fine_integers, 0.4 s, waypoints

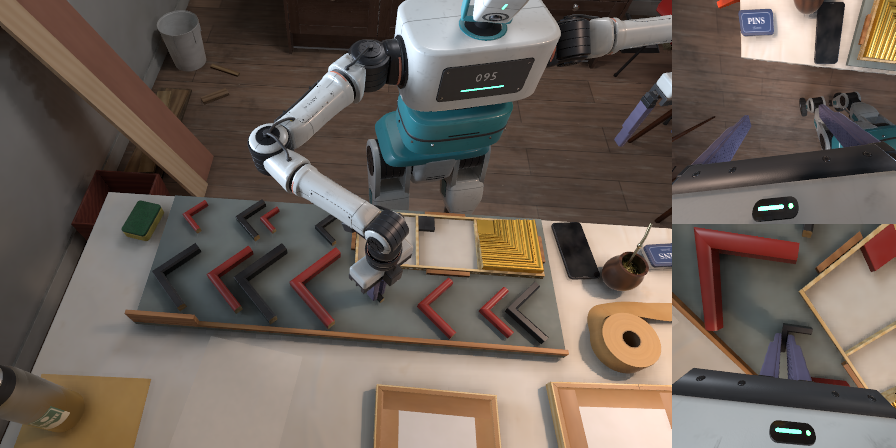R 488 -299 38, 0 0 -100, -49 87 -1, 11. L 291 365 212, 0 0 -100, 0 -100 0, 128. Base. Camera 871 -448 975, -52 8 -85, 16 99 -1
48803,-29862,3811,-7994,30352,-73,1127,29134,36465,21174,31412,10,0,12800,0,0,0

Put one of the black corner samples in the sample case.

48228,-29136,8118,-9416,29941,-71,843,29128,36464,21178,31413,9,1,12800,1,1,0
